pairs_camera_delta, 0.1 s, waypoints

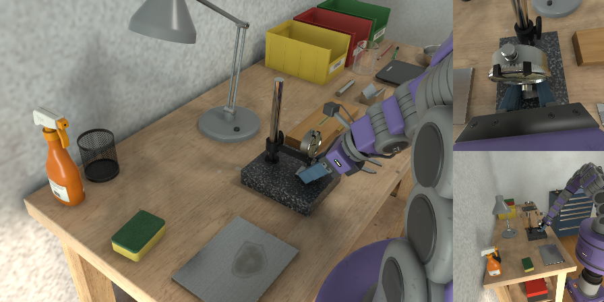R 184 43 957, -54 41 73, 54 -50 68, 34. Camera 665, 1 -80 -60

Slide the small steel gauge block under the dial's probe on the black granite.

position x=-1 y=+0 z=+1 rotation rx=+0.1 ry=-0.2 rz=-0.1 grip=-34
